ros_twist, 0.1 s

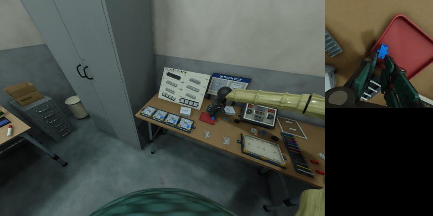R 762 -427 833, 20 -5 -98, 25 97 0, 20. Base. Camera 135 -2 1436, 76 -2 -65, -2 -100 0

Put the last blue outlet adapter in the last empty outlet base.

twist: {linear: {x: -0.007, y: 0.004, z: 0.005}, angular: {x: -0.03, y: 0.01, z: 0.03}}
gripper: {position: 0.008}
cmd_vel: {linear: {x: 0.000, y: 0.000}, angular: {z: 0.00}}
